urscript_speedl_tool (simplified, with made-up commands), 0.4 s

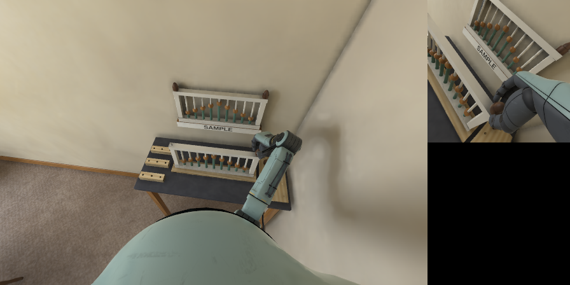R 228 742 507, 1 100 0, -23 0 97, 33, tips 20 30 149, 31 82 150, 8 82 150, -14 49 79. Base. Head -9 53. Camera 1803, 0 79 61, 100 0 0

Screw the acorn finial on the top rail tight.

speedl(in_tool([-0.001, -0.001, 0.000, 0.00, 0.00, -1.59]), a=5)
rq_move(182)
set_thumb([0.000, 0.000, 0.000])
set_index([0.000, 0.000, 0.000])
set_middle([0.000, 0.000, 0.000])
set_ring([0.000, 0.000, 0.000])
set_base([0.000, 0.000, 0.000])
set_head([0.00, 0.00])
